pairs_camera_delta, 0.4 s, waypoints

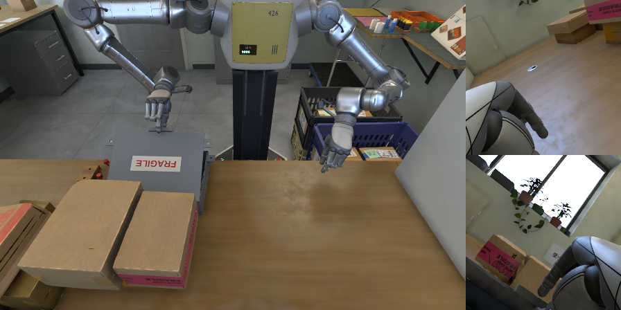R -241 -86 799, -2 100 1, -4 1 -100, 7, tips 16 34 134, 16 68 135, 7 47 80, -11 43 72. L 307 35 811, -22 79 58, 15 -56 82, 16, tips 15 -28 134, 16 -73 136, 7 -47 80, -11 -43 72. Base. Camera 682, -1 -72 -69

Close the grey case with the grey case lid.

R: position x=+1 y=+11 z=+25 rotation rx=-4.3 ry=+0.0 rz=+0.0 grip=-1 thumb thumb_x=+0 thumb_y=+1 thumb_z=+0 index index_x=+0 index_y=+0 index_z=+1 middle middle_x=+0 middle_y=+0 middle_z=+0 ring ring_x=+0 ring_y=+0 ring_z=+0 | L: rotation rx=+0.0 ry=-0.1 rz=+0.1 grip=+1 thumb thumb_x=+0 thumb_y=+0 thumb_z=+0 index index_x=+0 index_y=+0 index_z=+0 middle middle_x=+0 middle_y=+0 middle_z=+0 ring ring_x=+0 ring_y=+0 ring_z=-1 | base forward=+0 left=+0 turn_left=+0.0
